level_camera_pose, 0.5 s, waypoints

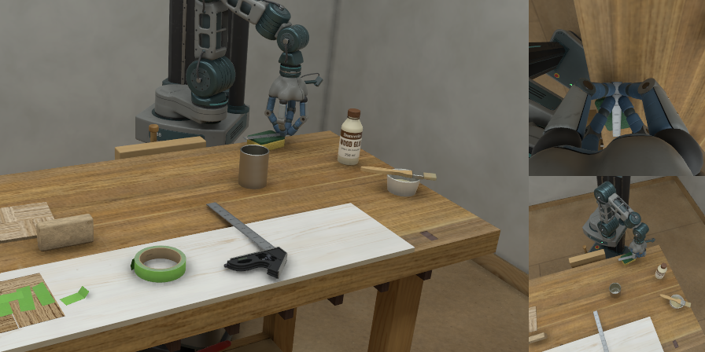R 110 681 1902, 0 100 0, -30 0 -95, 14, tips 0 -17 157, 17 0 158, 0 17 158, -17 0 157. Camera 1631, 3 40 92, 100 -7 0
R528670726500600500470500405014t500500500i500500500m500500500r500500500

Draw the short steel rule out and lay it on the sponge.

R528670726501600500470500405052t500482500i522500500m500523500r478500500
